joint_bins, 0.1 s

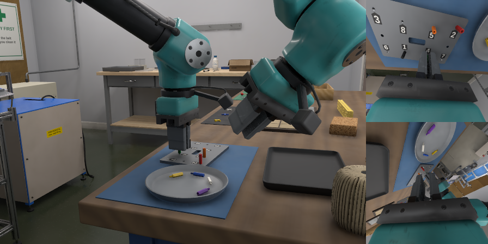R joints -5 50 72 25 66 -61, 704 -113 104, -12 67 -73, -79 38 48, 14. L joints -17 60 71 -23 57 -48, 755 63 30, 0 0 -100, -98 -19 0, 5. Camera 249 -349 224, 77 60 -22, 62 -79 -2

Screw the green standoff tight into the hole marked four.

128 128 128 128 128 128 37 128 128 128 128 128 87 12
